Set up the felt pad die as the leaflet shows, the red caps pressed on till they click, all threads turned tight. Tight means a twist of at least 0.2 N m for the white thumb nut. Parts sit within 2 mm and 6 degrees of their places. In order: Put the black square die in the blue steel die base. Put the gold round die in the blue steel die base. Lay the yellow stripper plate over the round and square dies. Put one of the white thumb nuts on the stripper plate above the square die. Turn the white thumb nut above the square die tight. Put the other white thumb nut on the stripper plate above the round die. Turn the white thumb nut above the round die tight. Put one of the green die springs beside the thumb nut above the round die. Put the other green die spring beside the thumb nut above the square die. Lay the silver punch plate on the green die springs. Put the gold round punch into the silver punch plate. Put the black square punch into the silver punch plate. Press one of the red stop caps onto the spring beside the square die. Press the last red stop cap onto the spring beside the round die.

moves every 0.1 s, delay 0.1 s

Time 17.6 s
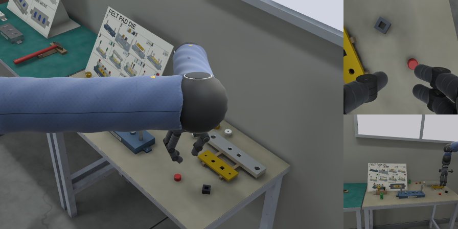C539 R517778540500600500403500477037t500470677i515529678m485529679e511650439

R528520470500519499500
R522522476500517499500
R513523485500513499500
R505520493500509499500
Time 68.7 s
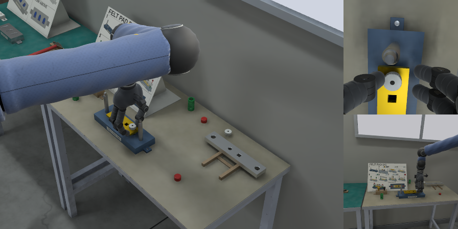C539 R466787588500600500423500436039t500466678i515527678m485528678e502653498

R485499477t500506498
R473499489t500507498
R468498504t500507498
R476498521e490502526
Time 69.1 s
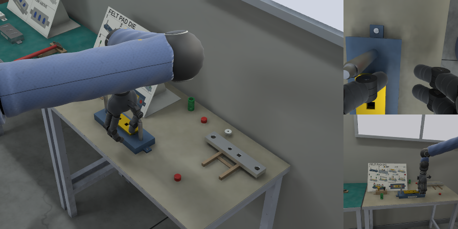C539 R457787583500600500423500436032t500473676i515527678m485528678e502654498

R491499531t500500501
R509499528t500498501
R520498517
R522498500t500498500e503499493
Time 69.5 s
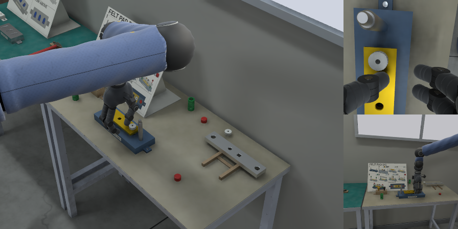C539 R459787594500600499423500436032t500472677i515527678m485528678e498654505

R518498488
R513498480
R508500475
R497499475t500506499
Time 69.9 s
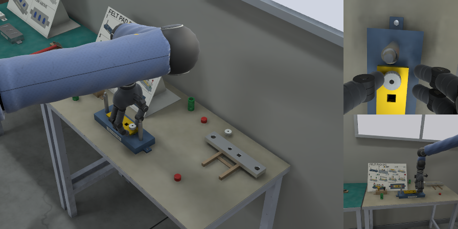C539 R466787588500600500423500436039t500465677i515527678m485528678e502654498

R485499478t500507499
R473498489t500508498e499500503
R468498503
R475498521t500504499
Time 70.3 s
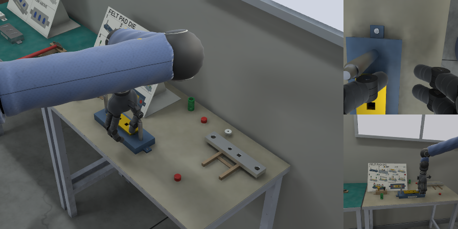C539 R457787583500600500423500436032t500473676i515527678m485528678e502654498

R489499531t500499500
R508499527t500497501
R520499517
R522498501
